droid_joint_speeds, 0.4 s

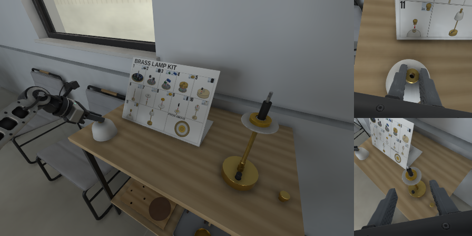R joints 144 74 -85 121 -64 87 28, 341 -234 1230, 61 35 -71, 50 -87 0, 56. L joints 40 54 -23 73 -95 66 -41, 583 391 886, 57 -42 -71, -60 -80 0, 21. Torso joints 359. Base. Head 7 36. Camera 127 11 1248, 80 10 -59, 12 -99 0

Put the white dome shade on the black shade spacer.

[0.00, 0.00, 0.00, 0.00, 0.00, 0.00, 0.00, 0.49, 0.32, 0.07, -0.02, 0.09, 0.05, 0.32, 0.17, 0.88, 0.000, 0.000, 0.000, 0.000, 0.00, 0.00]
